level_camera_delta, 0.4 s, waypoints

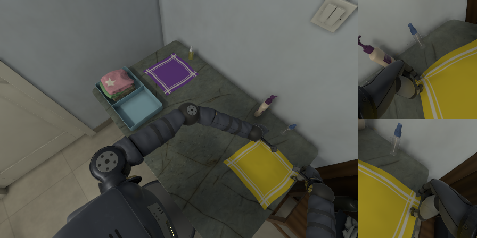R 575 861 108, -6 99 9, 77 -1 64, 21, tips 15 22 124, 15 71 125, 6 43 74, -10 40 66, -22 39 60. L 421 862 296, 7 99 -8, -77 0 -64, 4, tips 16 -33 123, 16 -61 125, 7 -43 72, -10 -41 65, -21 -39 58. Base. Camera 876, -2 90 44, 100 2 0

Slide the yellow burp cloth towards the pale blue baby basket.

R497505496500500500491t500506500i500493500m500500500r500500500l500500499 L496506498500500501504t499503501i499498501m499500501r500501501l500500501 B500500500
